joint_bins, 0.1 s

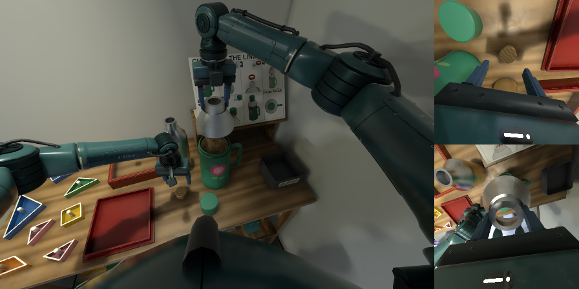R joints 95 5 -80 55 88 -102 -137, 562 -24 407, 0 -1 -100, 13 -99 1, 63. L joints 72 29 -100 86 -107 69 -123, 477 125 119, 4 -2 -100, 7 100 -1, 72. Torso joints 508. Base. Camera 111 -4 678, 71 -4 -71, -6 -100 0

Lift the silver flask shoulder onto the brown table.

133 141 128 146 136 124 166 116 136 130 131 136 131 134 126 167 128 128 128 128
